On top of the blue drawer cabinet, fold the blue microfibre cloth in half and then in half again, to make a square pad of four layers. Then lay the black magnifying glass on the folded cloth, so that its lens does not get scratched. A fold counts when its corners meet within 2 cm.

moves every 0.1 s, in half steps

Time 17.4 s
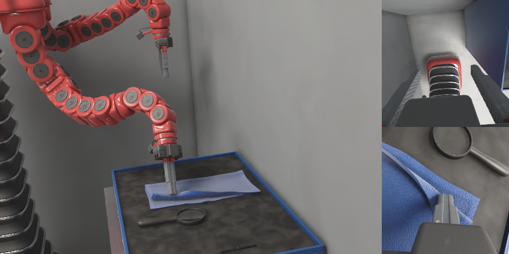C517 R473648571506583445415475453000e422595626 L467586712500600500521500402080e427523739

R440486436504518487510
R450474457506520486500
R459460484510520487529
R469450519519522488500
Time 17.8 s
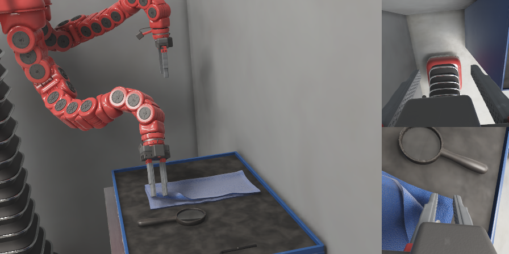C517 R465644564506585448409484462029e414593617 L467586711500600500521500402080e427523739

R477450545526522489515
R477468562531524489500
R477488568535524491509e488476476 Le503500497
R477512562537524492500e488486479
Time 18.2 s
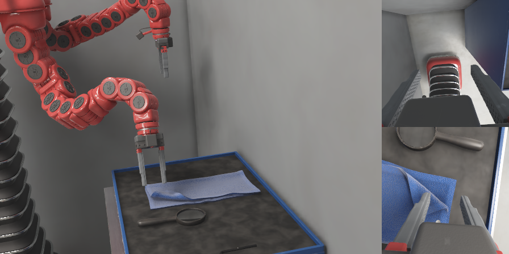C517 R461640574506593463404496473048e411589612 L467586712500600500521500402080e427523739

R478524552533524496500e490492484
R485522537523516497500
hold
hold
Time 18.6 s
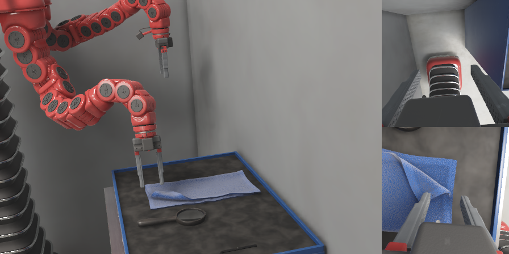C517 R459643579505596474402500482048e409588609 L467586711500600500521500402080e427523739

hold
hold
L496498501
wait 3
R499496501
hold
hold
R511498514499502504490
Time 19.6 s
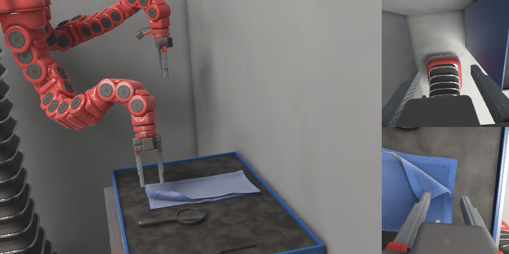C517 R459643579505597474402500482048e409588609 L467586711500600500521500402080e427524739

R526500530494502508462
R543504547487502515500
R550508554483502520460
R543520547481504521471
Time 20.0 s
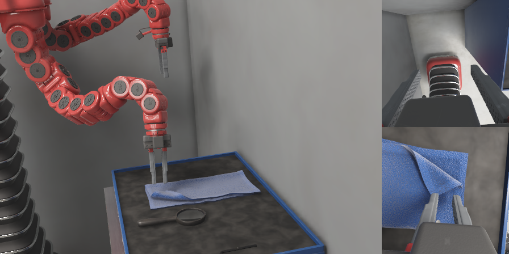C517 R466644585498595470402492483015e420587619 L467586711500600500521500402080e427524739

R529530533486502520500e582492604 L497498503
R513532510490502513500e561490577
R500526494494500508500e542488551
R489516477e522492520
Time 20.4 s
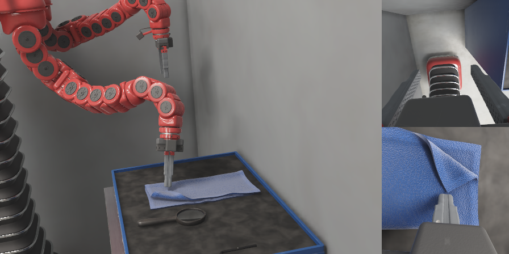C517 R470650588488593464403482485000e432586633 L467586712500600500521500402080e427524739

R485506464e514492500
R484500452499500501500e507494485
R478500446499502501500e506494477
R477498445
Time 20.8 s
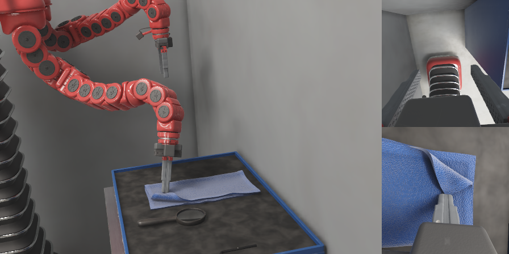C517 R467651581487592464403480486000e433585631 L467586712500600500521500402080e427524739

R477494439
R475492437
R473492435500498497500
R468494433499498496500e481500457
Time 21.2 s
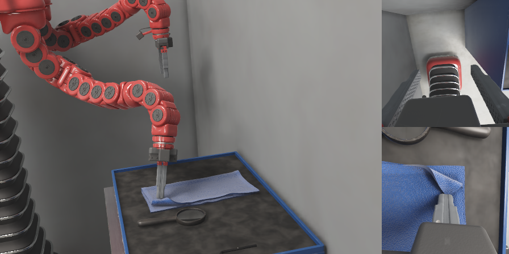C517 R464651571487592464403481486000e433583625 L467586712500600500521500402080e427524739

R470490435497498494510e474506456
R475480446497498491508e469506457
R479468464499498490526e464504460
R490452501504500490500e466492471
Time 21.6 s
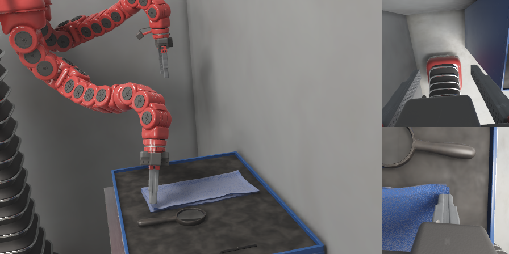C517 R460649561491592463402484485000e427584618 L467586711500600500521500402080e427524739

R502444540510502490540
R512460575514502489500
R516480596517500486540
R519502596516498485535e455514488
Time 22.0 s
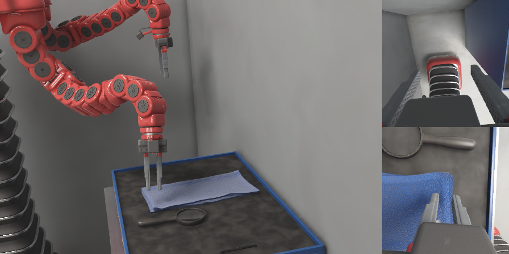C517 R462641570498595468401492485028e420582615 L467586712500600500521500402080e427524739

R510516585514498486500e455528482
R508516557511498489500
hold
R500500514
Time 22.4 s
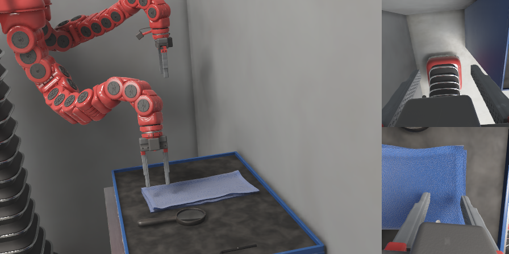C517 R463644580504596474401500483048e414585613 L467586711500600500521500402080e427524739

hold
hold
hold
hold
R497500500
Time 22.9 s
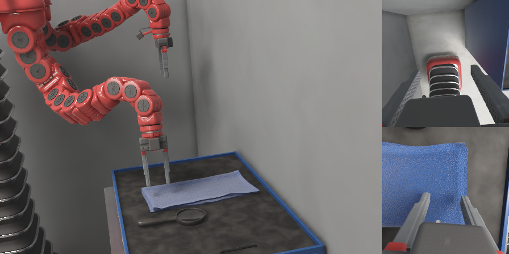C517 R463644581504597475401500483048e414585613 L467586711500600500521500402080e427524739

R494508491500496500500
R492518483499492499500
R489528477499490499500
R490534476499490499500
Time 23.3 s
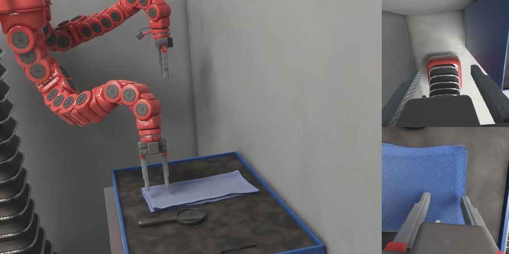C517 R463647578505597475402500480048e413587612 L467586712500600500521500402080e427524739

R493534482499492499500
R492530489
R493520496
R494512497
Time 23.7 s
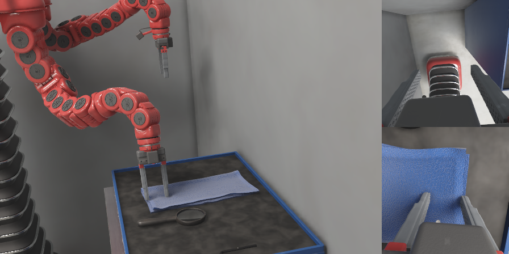C517 R462653576506597475403500477048e411590611 L467586712500600500521500402080e427524739

R496508499
R496506499
R499504501
R501504501499500501490
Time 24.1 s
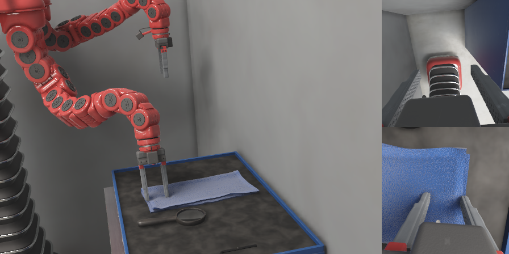C517 R462653576507597475403501476048e411590612 L467586712500600500521500402080e427524739

R504504501499500501490
R508504503500500500490
R508504503501500501490
R510502504500500500490
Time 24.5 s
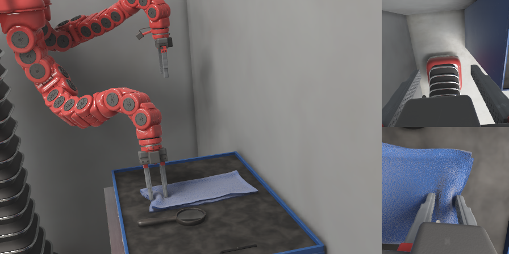C517 R463653576506596475403500476030e413590613 L467586712500600500521500402080e427524739

R510502504500500500490
R513502504500500500490
R510502504500500500490
R510502504500500500491
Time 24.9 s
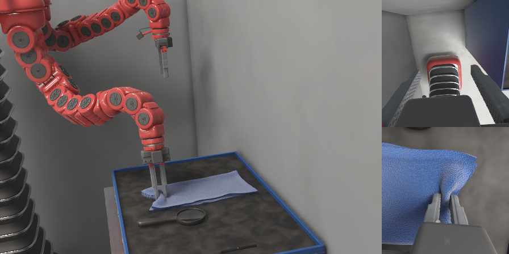C517 R465653576506596474403500476014e416590614 L467586712500600500521500402080e427524739

R507502504500500500493
hold
hold
hold
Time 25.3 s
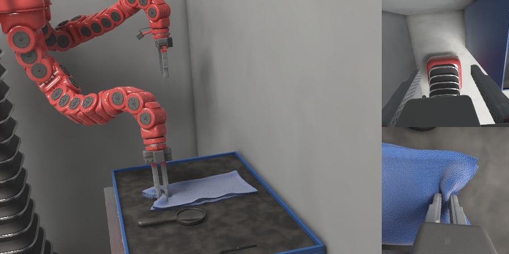C517 R467653577506596474403500476012e417589615 L467586712500600500521500402080e427524739

hold
R504484504500500497500
R513468507499500496500
R523452509499500493500
R530440510499498490500
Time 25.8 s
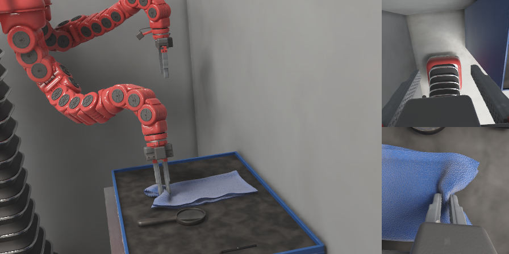C517 R469649577508596474403502476012e417588615 L467586711500600500521500402080e427524739

R535434510497498489500
R539432512495498486500
R547434513495498483500
R555440516495498480500
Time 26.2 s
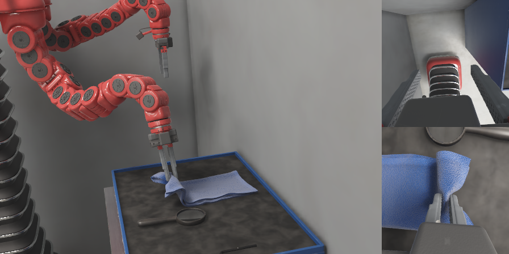C517 R476638579516595472404509475012e419583615 L467586712500600500521500402080e427524739

R568452518493498476500
R579464521493498473500
R587478524490496470500
R590488527492496469500
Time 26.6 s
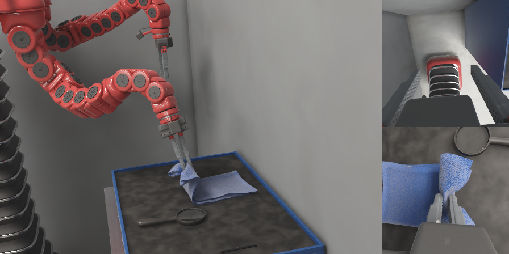C517 R489632582529590469406521473009e422582618 L467586711500600500521500402080e427524739

R589500525491496467500
R586510525492496469500
R580526522490496470500
R575540522490496470500
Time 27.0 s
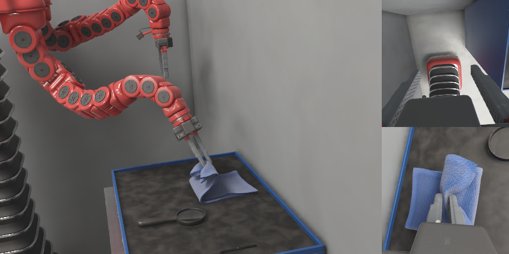C517 R504633586545582465412536470009e426587623 L467586711500600500521500402080e427524739

R562548521492496472500
R549546516492496474500
R531530512493496482500
hold
